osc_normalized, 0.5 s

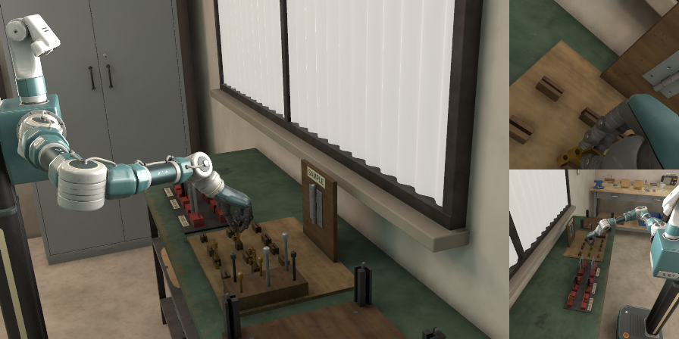R 533 -322 853, 0 0 -100, 100 0 0, 0, tips 15 41 125, 24 53 126, 6 54 125, -10 41 64, -21 39 58. Base. Camera 187 -1647 1490, 28 90 -33, 95 -31 -6

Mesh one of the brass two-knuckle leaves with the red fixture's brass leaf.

[-0.002, -0.002, 0.183, 0.000, 0.000, 0.000, 0.99, 0.000, 0.000, 0.000, -0.002, -0.007, 0.001, -0.004, -0.008, 0.001, 0.001, 0.000, -0.023, 0.001, 0.000, -0.016, 0.000, 0.000, 0.000]
